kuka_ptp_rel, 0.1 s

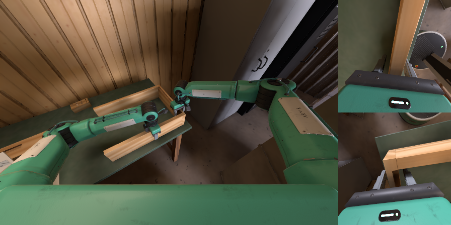R joints 83 22 -103 86 -96 74 -146, 615 -66 868, 0 0 -100, -52 85 0, 48. L joints 54 31 -74 113 60 -97 16, 471 91 853, 0 0 -100, -86 -51 0, 48. Torso joints 672. Base. Head 0 50. Camera 133 0 1459, 64 0 -77, 0 -100 0

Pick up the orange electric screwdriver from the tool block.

; hold
